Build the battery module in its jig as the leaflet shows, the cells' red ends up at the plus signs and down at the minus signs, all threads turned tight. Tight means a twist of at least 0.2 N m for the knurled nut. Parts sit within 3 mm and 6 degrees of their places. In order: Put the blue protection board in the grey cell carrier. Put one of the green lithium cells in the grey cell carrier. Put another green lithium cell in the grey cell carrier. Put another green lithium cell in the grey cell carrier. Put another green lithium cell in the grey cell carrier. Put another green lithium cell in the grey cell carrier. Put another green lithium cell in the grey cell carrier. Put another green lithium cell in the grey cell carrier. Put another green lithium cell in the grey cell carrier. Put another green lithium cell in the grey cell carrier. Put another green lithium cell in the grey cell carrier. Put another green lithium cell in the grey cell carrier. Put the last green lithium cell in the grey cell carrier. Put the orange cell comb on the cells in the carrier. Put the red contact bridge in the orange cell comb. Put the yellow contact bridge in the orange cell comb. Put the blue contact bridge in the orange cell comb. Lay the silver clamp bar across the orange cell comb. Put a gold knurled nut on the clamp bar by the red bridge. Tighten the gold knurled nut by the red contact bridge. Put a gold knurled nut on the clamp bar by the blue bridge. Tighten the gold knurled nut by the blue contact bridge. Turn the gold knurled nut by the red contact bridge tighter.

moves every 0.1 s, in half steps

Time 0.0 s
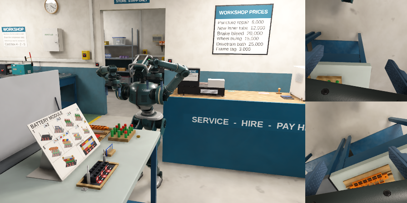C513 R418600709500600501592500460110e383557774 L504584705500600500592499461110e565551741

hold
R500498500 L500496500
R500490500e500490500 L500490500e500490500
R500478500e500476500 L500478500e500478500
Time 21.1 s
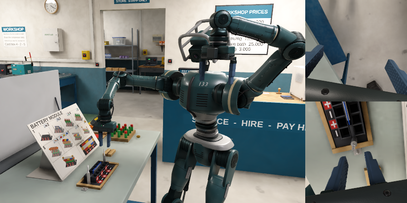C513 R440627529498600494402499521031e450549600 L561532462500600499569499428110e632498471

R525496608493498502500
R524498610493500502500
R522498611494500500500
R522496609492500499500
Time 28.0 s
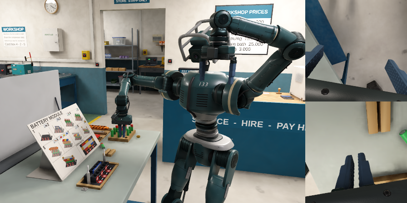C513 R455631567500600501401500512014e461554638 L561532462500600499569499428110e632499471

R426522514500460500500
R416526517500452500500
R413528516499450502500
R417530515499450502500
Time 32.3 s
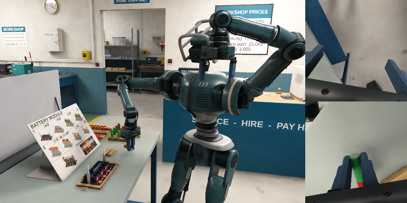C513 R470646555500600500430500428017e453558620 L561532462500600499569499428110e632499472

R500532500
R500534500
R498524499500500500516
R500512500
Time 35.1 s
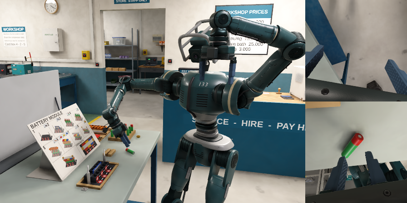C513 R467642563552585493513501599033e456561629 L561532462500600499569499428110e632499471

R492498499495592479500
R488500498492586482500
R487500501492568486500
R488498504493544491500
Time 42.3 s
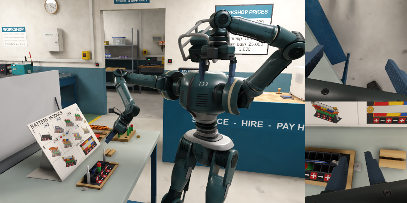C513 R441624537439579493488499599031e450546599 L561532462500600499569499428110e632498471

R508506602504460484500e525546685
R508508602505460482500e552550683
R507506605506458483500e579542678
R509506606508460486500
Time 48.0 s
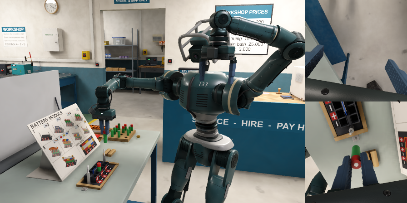C513 R439612526501600502404500528017e450553603 L561532462500600499569499428110e632498472

R490502393497494501500
R490504393499494502500
R490508393499494502500
R490520393500494500500
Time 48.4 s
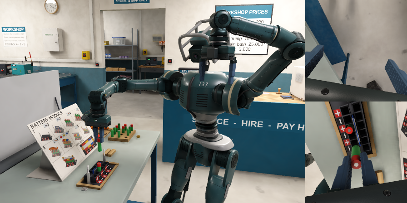C513 R437613503500600501403500524017e452554579 L561532462500600499569499428110e632498472

R489532399500494500500
R491554417
R492568437497498501500
R493566463497498501500
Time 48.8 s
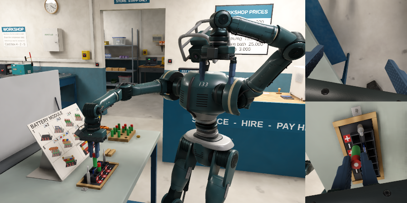C513 R436625487501600501402501521017e461561557 L561532462500600499569499428110e632498472

R495552485
R496528499
R498508499
hold
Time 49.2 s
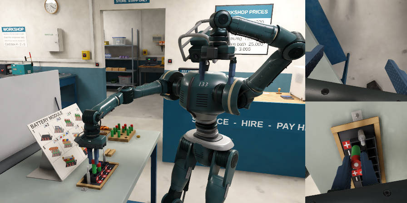C513 R435630485500600500402500521017e464564554 L561532462500600499569499428110e632498472

hold
R499516502502500501500
R497532501
R497542501501500503500
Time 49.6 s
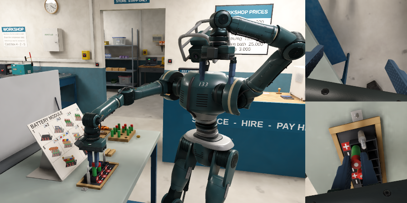C513 R435635486500600501402500521017e465566553 L561532462500600499569499428110e632498472

R497540501
R500532500
R500522500
R500510500
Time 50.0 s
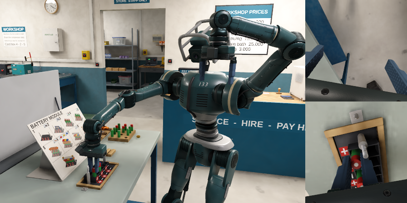C513 R435641486499600501402499521017e466570552 L561532462500600499569499428110e632498472

hold
hold
R500502500500500500510
R500502500500500500506
R500498500
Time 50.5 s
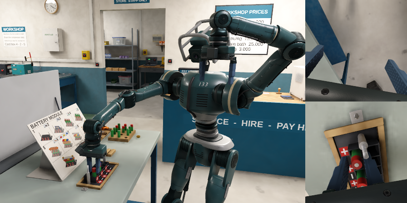C513 R435641486499600502402499521026e466570552 L561532462500600499569499428110e632498472

R500478500
R499454504
R503436520500498500500
R507434543498496499508
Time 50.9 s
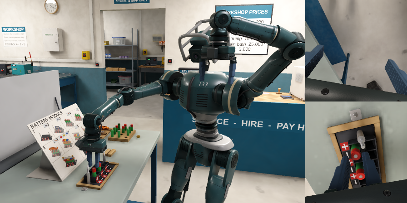C513 R436633487499600501402499520023e463565556 L561532462500600499569499428110e632498472

R513446573498488499500
R517466596498482499500e448468619
R519484608496476500500
R520496610494472500500
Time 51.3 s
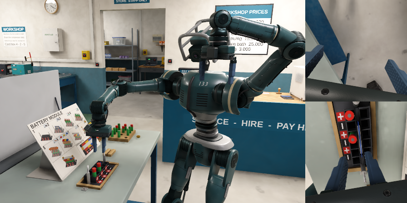C513 R439624506498600498400498508031e452558580 L561532462500600499569499428110e632498471

R522502611494468498500
R520502609494468498500
R520504610494468498500
R522504611494468498500
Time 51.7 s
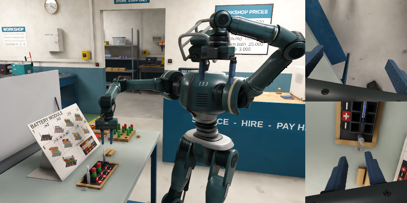C513 R443624529500600493401499485031e450558607 L561532462500600499569499428110e632498471

R522504609495468496500
R522506611497470497500
R520506609496470499500
R520504609494468498500
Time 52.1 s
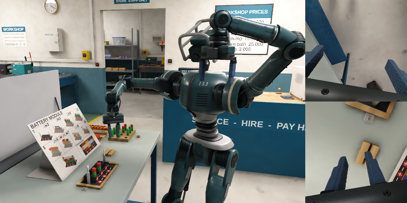C513 R448625553503599490407499463031e457559632 L561532462500600499569499428110e632498471

R520504609495468496500
R520504609498470495500
R520504609498470495500
R520504609495470496500e581498580
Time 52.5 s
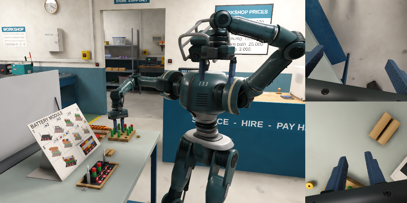C513 R452626577509599487418500443031e472557653 L561532462500600499569499428110e632498471

R520504610495468496500e589502575
R522502611498468495500e591502565 Le497504503
R522502611498468495500e586496555
R522504609498468495500e584492543
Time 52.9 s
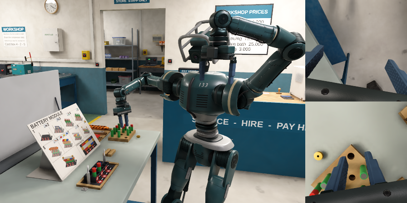C513 R457626601515598487433500425031e492557667 L561532462500600499569499428110e631499472

R522506611498470495500e580492533
R520506610498472495500e575492527
R520508609500474496500e566490519
R518512603501480496500e557494513
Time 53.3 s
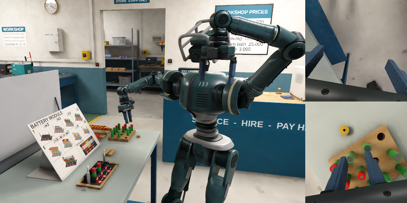C513 R462627624522597488450501413031e508555674 L561532462500600499569499428110e632498472

R514518580501488498500
R509520550501494498500
R504514523
hold
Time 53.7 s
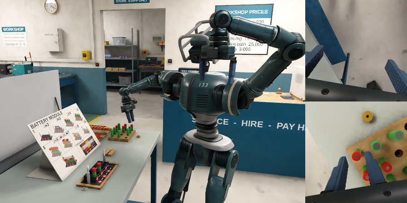C513 R464631636524597490455501411031e514555675 L561532462500600499569499428110e631499472

hold
hold
R500518500
R500536500
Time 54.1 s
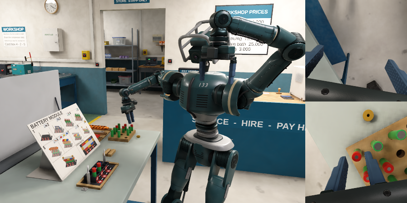C513 R464634637524597490455502411031e514555675 L561532462500600499569499428110e631499472

R499540502
R499532502
R500520500
hold
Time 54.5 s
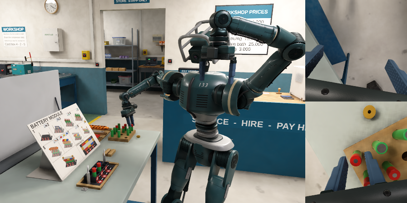C513 R464639637524597490455502411031e511555674 L561532462500600499569499428110e631499472

hold
R500498500497500501469
hold
R500500500500500500500
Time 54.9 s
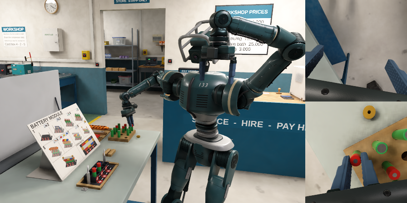C513 R464639637523597489455501411018e512555674 L561532462500600499569499428110e631499472

hold
hold
hold
R500476500e510506502
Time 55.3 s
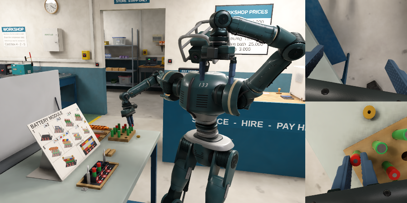C513 R464639637524597490455501411017e512555674 L561532462500600499569499428110e631499472

R500448500
R500420496
R499402487500502500500
R492404460500506500500e493494497
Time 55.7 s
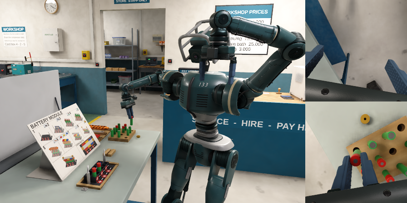C513 R463621634523597489454501411017e516553675 L561532462500600499569499428110e632499472

R485416434501512498500e468502494 Le501498498
R481442411499518497500e444506489
R476464396498524499500e431504484
R474484389500528500500e421504476
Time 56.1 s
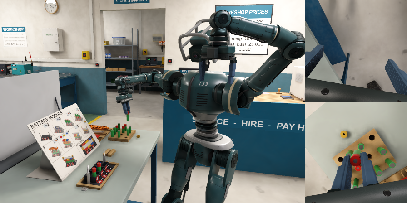C513 R459610615521597486442501419017e505554673 L561532462500600499569499428110e632498471

R473494387499530502500e416502468
R475502387497532501500e419510465
R474502389497532501500
R472502389498532499500
